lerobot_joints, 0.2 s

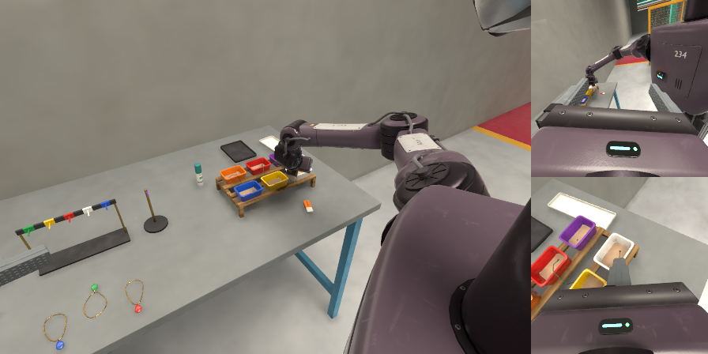R joints 50 77 -65 71 -57 -49 -22, 454 -716 127, 8 -74 -67, -99 -11 0, 0. L joints 47 74 -29 122 -31 67 -114, 350 101 502, -33 -94 -7, -90 34 -28, 110. Torso joints 794. Base. Camera 147 136 730, 37 -72 -58, -89 -46 0
{"right_j1.pos": 49.8, "right_j2.pos": 76.5, "right_j3.pos": -65.3, "right_j4.pos": 71.4, "right_j5.pos": -57.1, "right_j6.pos": -49.4, "right_j7.pos": -21.9, "right_grip.pos": 0, "left_j1.pos": 46.9, "left_j2.pos": 73.9, "left_j3.pos": -28.9, "left_j4.pos": 122.1, "left_j5.pos": -30.9, "left_j6.pos": 66.9, "left_j7.pos": -114.4, "left_grip.pos": 100, "t1.pos": 793.8, "forward.pos": 0.0, "left.pos": 0.0, "turn_left.pos": 0.0}

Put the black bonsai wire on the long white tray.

{"right_j1.pos": 49.8, "right_j2.pos": 81.9, "right_j3.pos": -64.9, "right_j4.pos": 77.9, "right_j5.pos": -56.3, "right_j6.pos": -47.4, "right_j7.pos": -24.0, "right_grip.pos": 0, "left_j1.pos": 47.0, "left_j2.pos": 73.8, "left_j3.pos": -29.1, "left_j4.pos": 122.0, "left_j5.pos": -31.0, "left_j6.pos": 66.9, "left_j7.pos": -114.5, "left_grip.pos": 100, "t1.pos": 793.8, "forward.pos": -0.1, "left.pos": -0.1, "turn_left.pos": 0.0}
